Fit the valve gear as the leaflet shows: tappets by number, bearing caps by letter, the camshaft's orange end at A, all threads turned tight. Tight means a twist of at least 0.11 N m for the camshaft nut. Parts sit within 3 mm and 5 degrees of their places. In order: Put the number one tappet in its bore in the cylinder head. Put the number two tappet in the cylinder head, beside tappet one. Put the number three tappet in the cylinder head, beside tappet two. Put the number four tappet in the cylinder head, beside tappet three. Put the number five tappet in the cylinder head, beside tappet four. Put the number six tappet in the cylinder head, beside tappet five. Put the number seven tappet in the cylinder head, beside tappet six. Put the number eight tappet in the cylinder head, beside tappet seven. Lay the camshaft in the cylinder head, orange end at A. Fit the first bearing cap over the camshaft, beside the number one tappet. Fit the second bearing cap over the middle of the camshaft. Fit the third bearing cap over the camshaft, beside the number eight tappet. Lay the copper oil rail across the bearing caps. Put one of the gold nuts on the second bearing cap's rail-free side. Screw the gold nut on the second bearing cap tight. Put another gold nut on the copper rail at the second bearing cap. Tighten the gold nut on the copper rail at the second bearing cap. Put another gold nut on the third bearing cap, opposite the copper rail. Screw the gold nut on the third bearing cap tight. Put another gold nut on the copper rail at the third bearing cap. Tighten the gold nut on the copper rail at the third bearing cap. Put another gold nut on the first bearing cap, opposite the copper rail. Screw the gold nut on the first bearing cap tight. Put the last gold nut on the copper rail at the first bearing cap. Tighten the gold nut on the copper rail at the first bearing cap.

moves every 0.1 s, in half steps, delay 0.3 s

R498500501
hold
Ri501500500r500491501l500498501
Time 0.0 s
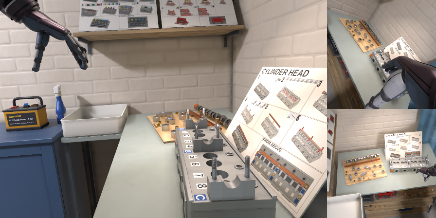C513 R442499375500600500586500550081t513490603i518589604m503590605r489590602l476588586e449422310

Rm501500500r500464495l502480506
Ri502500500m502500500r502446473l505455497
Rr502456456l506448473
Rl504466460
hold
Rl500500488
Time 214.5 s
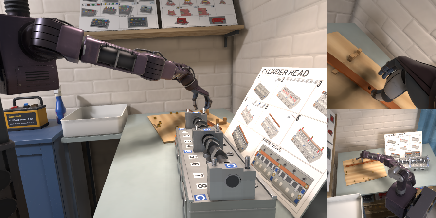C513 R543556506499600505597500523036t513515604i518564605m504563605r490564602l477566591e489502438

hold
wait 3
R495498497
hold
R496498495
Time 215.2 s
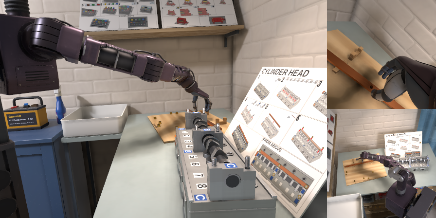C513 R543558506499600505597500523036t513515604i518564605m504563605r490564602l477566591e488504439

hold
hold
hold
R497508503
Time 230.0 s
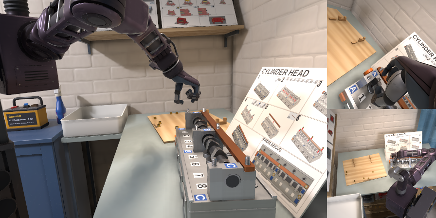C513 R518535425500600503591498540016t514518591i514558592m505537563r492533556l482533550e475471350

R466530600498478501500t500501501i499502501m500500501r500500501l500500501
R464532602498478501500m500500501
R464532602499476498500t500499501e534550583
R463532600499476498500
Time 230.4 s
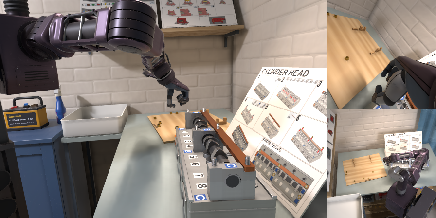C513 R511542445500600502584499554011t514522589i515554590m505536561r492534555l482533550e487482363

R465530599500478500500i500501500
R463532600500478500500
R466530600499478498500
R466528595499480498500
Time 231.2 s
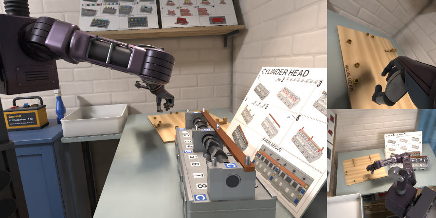C513 R497555486499600500563501578013t514521591i514558592m505536562r492534556l482533551e496502400

R483528542502492499500
R489526527502496499500
R493522514
R495514504
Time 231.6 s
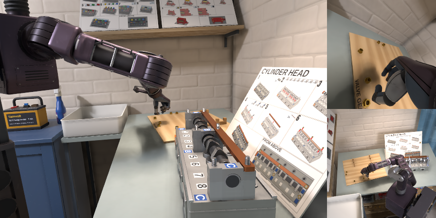C513 R493561499499600500554501584013t514521591i514558592m505536562r492534556l482533551e494507412

hold
hold
hold
hold
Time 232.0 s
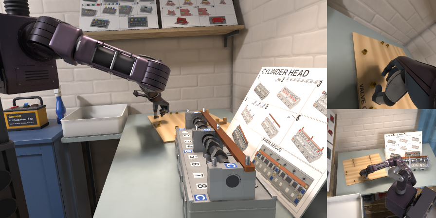C513 R492565502500600500553500585013t514521591i514558592m505536562r492534556l482533551e493510416

hold
R499498498
R497498497
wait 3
R498508501500498500500
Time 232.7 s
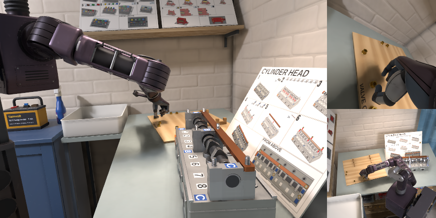C513 R492565502500600500553500585013t514521591i514558592m505536562r492534556l482533551e493510416

R498516501
R497520500
R497520500499500498500
R497520500
R497520500
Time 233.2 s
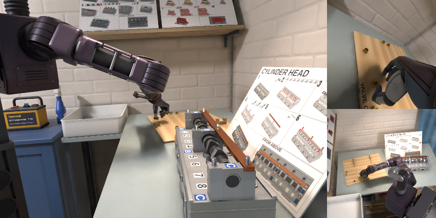C513 R492567502500600500553500585013t514521591i514558592m505536562r492534556l482533551e492510416

R497516500
R497510500
R498504501
hold
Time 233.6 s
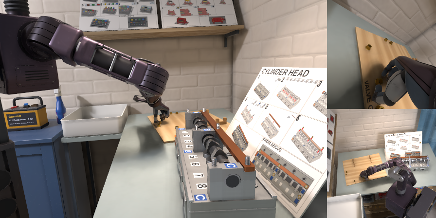C513 R492571502500600500552500585013t514521591i514558592m505536562r492534556l482533551e491512416

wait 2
R497500500
R497504500
R497506500
R497498500
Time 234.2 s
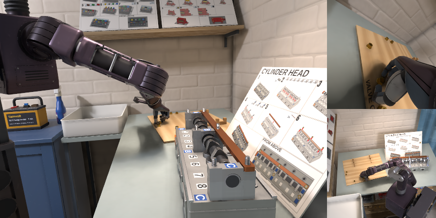C513 R492573502500600500553500585013t514521591i514558592m505536562r492534556l482533551e491513417

R497498500
hold
hold
hold
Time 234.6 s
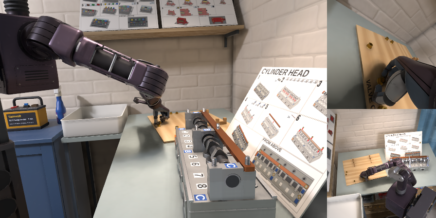C513 R492573502500600500553500585013t514521591i514558591m505536562r492534556l482533551e491513417

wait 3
R497498500
hold
hold
Rt500505500i500495500
hold
Ri501495500
Ri501494500
Ri501494500
Rt500501500i500494500
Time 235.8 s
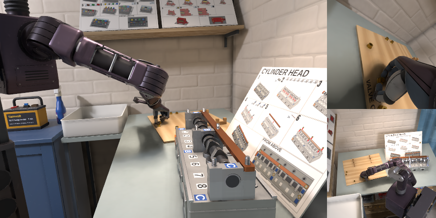C513 R492573502500600500553500585008t514525591i514554592m505536562r492534556l482533551e491513417

Rt500498500i500499499l500500499
Rt501502498i501497497m500500499r500500499
Rt501505497i501495496m500500497r500500497l501500498
Rt501506497i501494497l501500498
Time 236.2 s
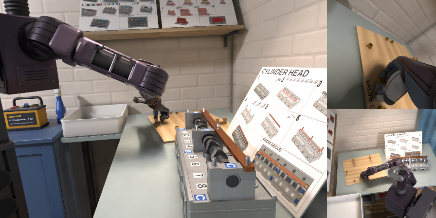C513 R492572502500600500553500585005t514526591i515550593m505536562r492534556l482533551e491513417

R497496500i501495498m500500497
R499480498t501507497i501494498m500500497r500500498l501500498
R501462494r500500498
R504448476m500500497r500500498l500500498
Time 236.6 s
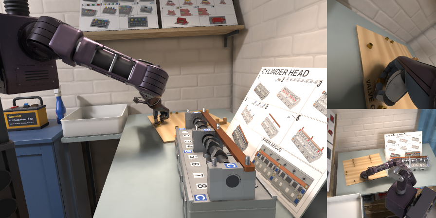C513 R492573502500600500553500585004t515526590i515548591m505536560r492534553l482533548e491513416

R508442452
R514444426t500508497m500500498r500500498l500500498
R519452407m500500498r500500498
R522458394
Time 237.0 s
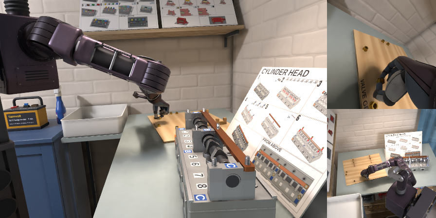C513 R493565499500600500553500585004t515526590i515548591m505537556r492534551l483533546e493510414

R522462391i501493497m500501498r500501498l500501498
R522464391
R522464391
R523464393
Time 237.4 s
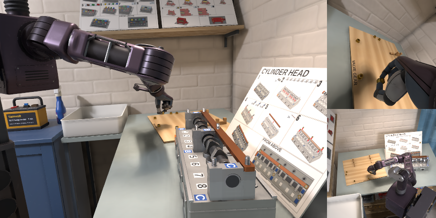C513 R497555479501600500553500585003t514527590i515548592m505537554r492534549l482533545e495502396

R522464394r500501499l500501500
R522464394498502501500
R522464394498506501500
R522464394500514500500
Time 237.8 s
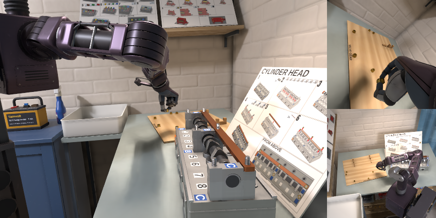C513 R502548457501600500553500585003t514527590i515548592m505538553r492535548l482534543e492490374

R523462393500522500500e431436425
R523462393500524500500e428444437
R523464396500524503500e427446446
R523466396498524501500e429446457
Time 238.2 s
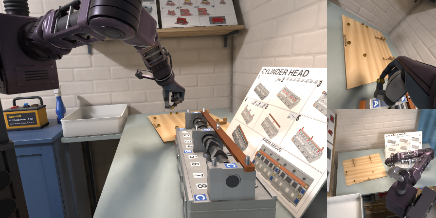C513 R507540434501600500558500581003t514527590i515548592m505538553r492535547l482535543e481475356

R523464396500524500500e430450465
R523464396500524500500
R525464394500524500500
R523470399498522501500
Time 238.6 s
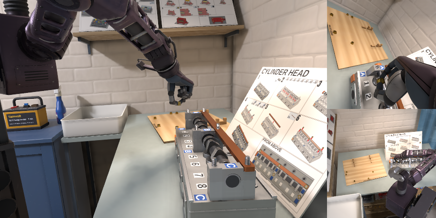C513 R512533412500600500571500570003t514527590i515548592m505538553r492535547l482535543e466464344

R521480405498520501500
R518504421499516498500
R515528439499512498500
R509546464
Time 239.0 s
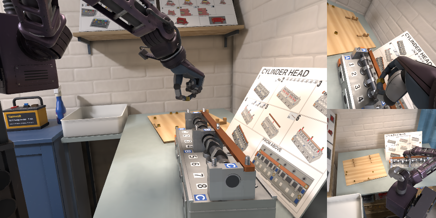C513 R517526390500600501582500557003t514527590i515548592m505538553r492535547l482535543e452454339

R504550486
R500542497e516520500
R498530501
R498514504500502500500
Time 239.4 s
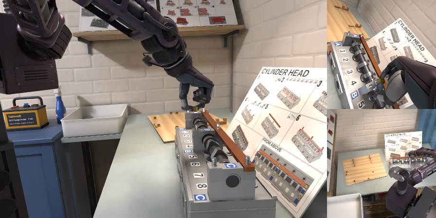C513 R520532379500600500586500551003t514527590i515548592m505538553r492535547l482535543e449455338

R498504504
hold
hold
hold
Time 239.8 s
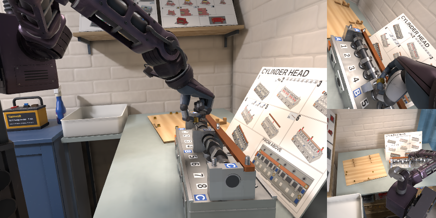C513 R520537378500600500586500551003t514527590i515548592m505538553r492535547l482535543e452458338

R500500503
R501500504
hold
R499500506
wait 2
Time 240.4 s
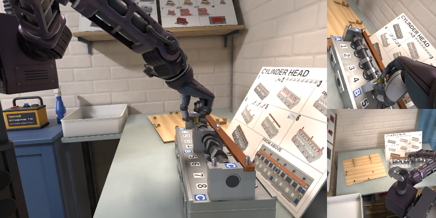C513 R520538378500600500586500551003t514527590i515548592m505538553r492535547l482535543e452458338

R500500503
R501502504502500499500
R504502505505500496500
R503504503506500495500
R501508504
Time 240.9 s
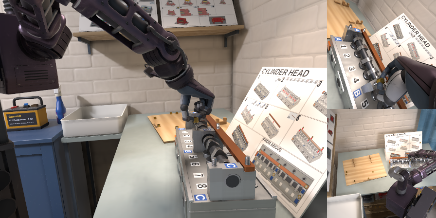C513 R520538379500600500586500551003t514527590i515548592m505538553r492535547l482535543e452458338

R500512503
R500512503
R498512504
R498512504
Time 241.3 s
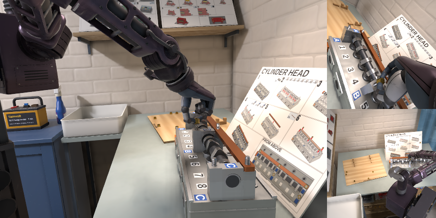C513 R521539379502600504586496551003t514527590i515548592m505538553r492535547l482535543e452459337

hold
R500502503
R500500503
hold
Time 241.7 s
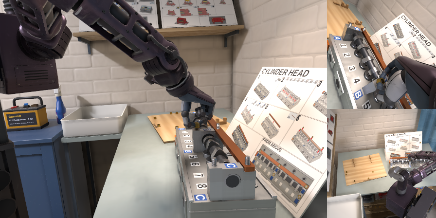C513 R521541379502600504586496551004t514527590i515548592m505538553r492535547l482535543e453460338

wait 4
Rt501504499i501497499
Rt499500500i500499500
Rt500498500i500502500
Rt500495500i499504500
Rt500494501i499508499m500499502r500500501l500500501
Rt500496500m500500505l500499503
Rt500501500m500500505r500499505l500499502
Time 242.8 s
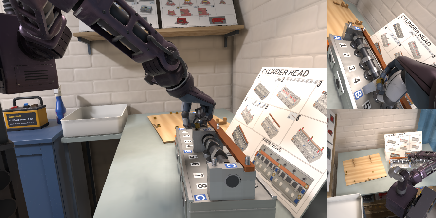C513 R521541379503600504586496551005t514526591i515549592m505538553r492535547l482535543e453460338

Ri500501500m500500505r500499504l500499504
R498498504498500501500m500500505
R497498503494500505500r500500502l501499503
R496500501493500504500l501499502
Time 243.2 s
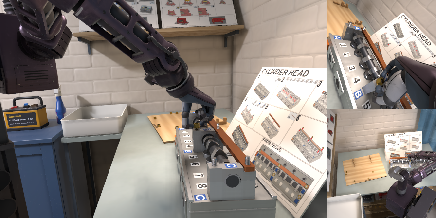C513 R521542379502600504586496551013t514521591i514556591m505537557r492535549l482534545e453460338

R497500503494500502500m500500501r500500502l500500501
Rl500500501
Rr499500502l500500501
hold
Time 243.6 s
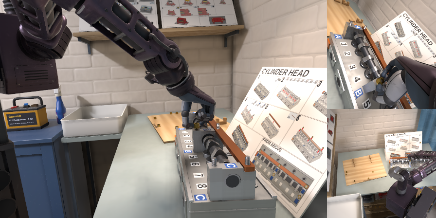C513 R521541379500600501586499551011t514523591i514556591m505537562r492534553l482533549e454459338

Rt501505500i501495500
hold
Ri500495500
Ri500495500
R500500503t500496499i500495500
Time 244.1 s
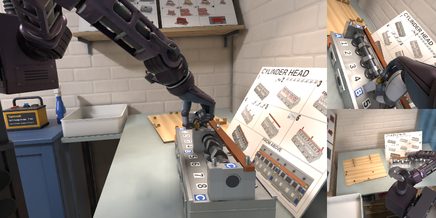C513 R521541379500600500586500551008t514525591i515554592m505537562r491534555l482533550e454459338

Rt500497499i500499499
Rt500501498i500498498m500500499r500500499l500500499
Rt500505498i501496497m500500497r500500498l501500498
Ri501496498
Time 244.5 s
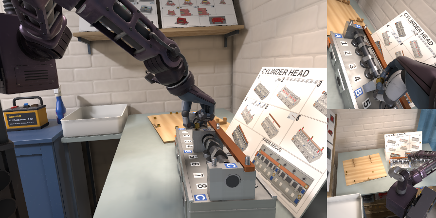C513 R521541379500600500586500551005t515525591i515549592m505537562r491534555l482533550e454459338

Ri501495498m500500497r500500498l501500498
Rt501504499m500500497r500500498l501500498
Rr500500498
Rm500500497r500500498l500500498
Rr500500498l500500498
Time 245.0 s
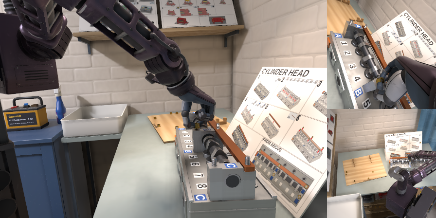C513 R521541379500600500586500551004t515527589i516549591m505537559r491534553l482533548e454459338

Rm500500498r500500498
Rm500500498r500501498l500501498
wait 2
Rm500501499r500501498l500501499
hold
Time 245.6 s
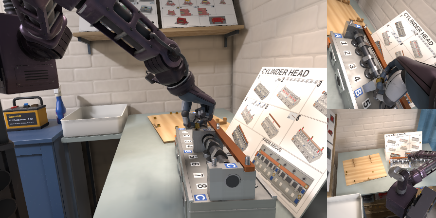C513 R521541379500600500586500551003t515527590i515549591m505537554r492535549l482534544e454459338

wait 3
Rt500502499i500498499m500500501r500500501l500500501
Rt500498500i500504500m500500502r500500502
Rt499497500i501505500r500499502l500499502
Rt496498500i504503500m500500502r500499502
Rt493500500i507500500m500500502l501499502
Rt491501500i508497500r500500502
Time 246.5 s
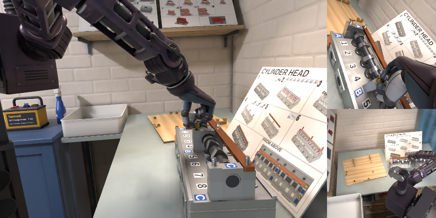C513 R521541379500600500586500551006t515526590i515551591m505538554r492535549l481534544e454459338

Rt493502500i505496500m500500502
Rt498504499i501495499l500500501
Rt503507499i497493498
Rt506509498i496492497
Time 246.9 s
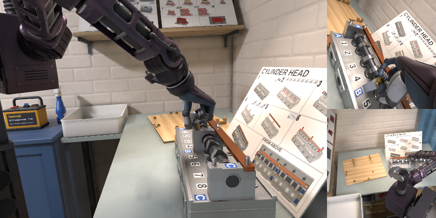C513 R521541379500600500586500551006t507526590i523552591m505538556r492534551l482533546e454459338

Rt506506499i496494498m500500501r500500501
hold
Rt506504498l500500501
Rt506505498i496495497
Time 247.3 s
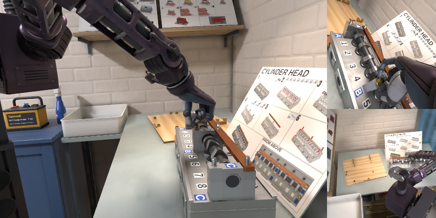C513 R521541379500600500586500551000t507530590i523547591m505538558r492535551l482533547e454459338

Rt507505497
Rt507505497i496495497
Rt507506497
hold
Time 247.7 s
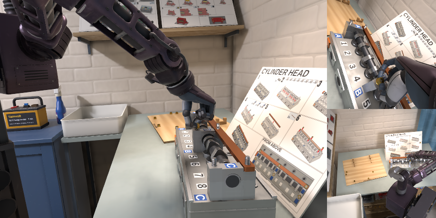C513 R521541379500600500586500551002t509528590i520548592m505538558r492535552l482533548e454459338

Ri499494497
Rt501499499i498501499
Rt501497499i498504499
Ri499505499
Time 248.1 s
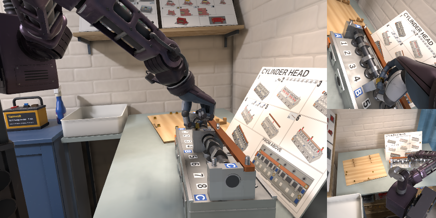C513 R521541379500600500586500551003t515528590i517549592m505538558r492535552l482533548e454459338

Rt498498500i502503500
Rt494499500i506501500
Rt490501500i509497500
Rt491502500i508497500
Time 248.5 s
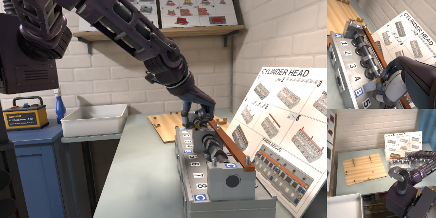C513 R521541379500600500586500551008t516525589i515553591m505538558r492535552l482533548e454459338

Rt495504500i503495500
Rt501506500i498493499
Rt505508499i495492498
Rt507506499i496493498
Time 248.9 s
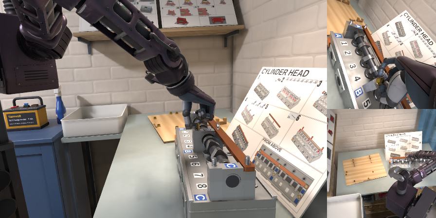C513 R521541379500600500586500551006t506526589i524551591m505538558r492535552l482533548e454459338

hold
Rt506505498i497495497
Rt506505497
Rt506505497i496495496
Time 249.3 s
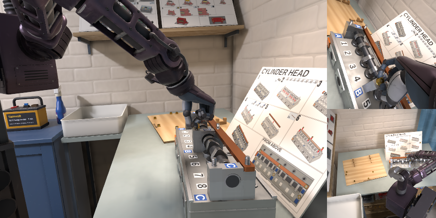C513 R521541379500600500586500551000t507529590i522547592m505538558r492535552l482533548e454459338

Rt507505497i496495496
hold
Rt506506497i497494497
hold
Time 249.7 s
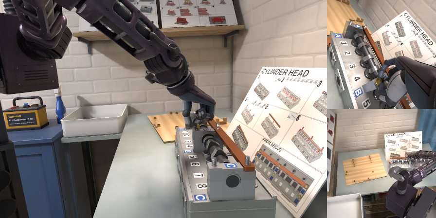C513 R521541379500600500586500551002t510528590i520548592m505538558r492535552l482533548e454459338

Rt502499499i498500499
Rt501498499i499503499
R498500504500500500500t501497499i499505499
Rt500498500i501504500
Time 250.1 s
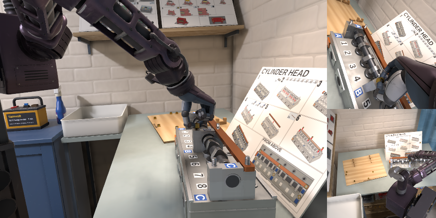C513 R521541379500600500586500551003t515528590i515549592m505538558r492535552l482533548e454459338

Rt496499500i505502500
Rt491500500i508498500
Rt490502500i509496500
Rt493503500i505495500
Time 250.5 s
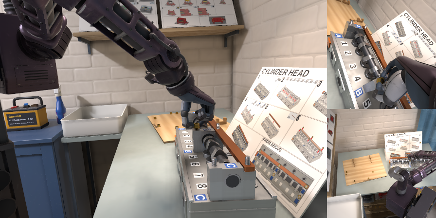C513 R521541379500600500586500551008t516525589i515554591m505538558r492535552l482533548e454459338

Rt499505500i500494499
Rt504507499i496493498
Rt506508498i495492497
Rt506505499i497495498
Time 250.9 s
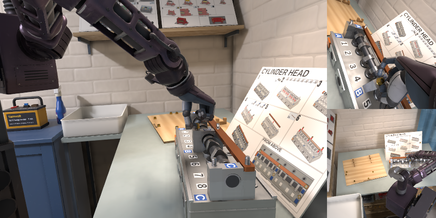C513 R521541379500600500586500551004t505527589i525550591m505538558r492535552l482533548e454459338

Rt506505498i497495497
Ri496495497
Rt507505497
Ri496495497
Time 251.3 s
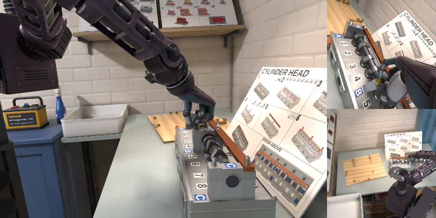C513 R521541379500600500586500551000t507529590i522547592m505538558r492535552l482533548e454459338

Rt507506497i497495497
Ri497495497
Rt505506497
hold
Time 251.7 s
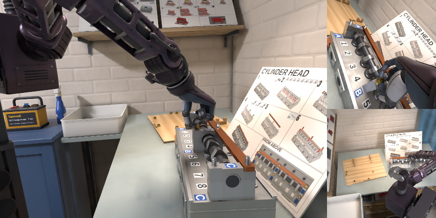C513 R521541379500600500586500551003t511528590i519548592m505538558r492535552l482533548e454459338

Rt502499499i499502499
Rt502497499i499505499
Rt500497500
Rt497498500i503503500
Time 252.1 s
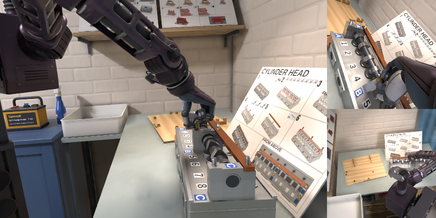C513 R521541379500600500586500551003t515528590i516549592m505538558r492535552l482533548e454459338

Rt492500500i506500500
Rt490501500i509497500
Rt492502500i507496500
Rt497504500i503495500
